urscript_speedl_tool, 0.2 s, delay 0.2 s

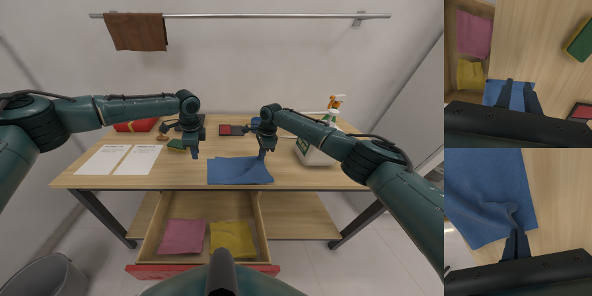R 174 435 492, 0 100 0, -4 0 100, 3. L -101 367 436, 0 99 11, 0 -11 99, 23. Base. Head 0 38. Camera 1216, 0 62 79, 100 0 0

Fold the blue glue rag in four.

speedl(in_tool([-0.002, 0.001, 0.020, 0.00, 0.00, 0.00]), a=5) # right
rq_move(246) # right
speedl(in_tool([0.000, 0.000, 0.000, 0.00, 0.00, 0.00]), a=5) # left
rq_move(203) # left
set_base([0.000, 0.000, 0.00])
set_head([0.00, 0.00])
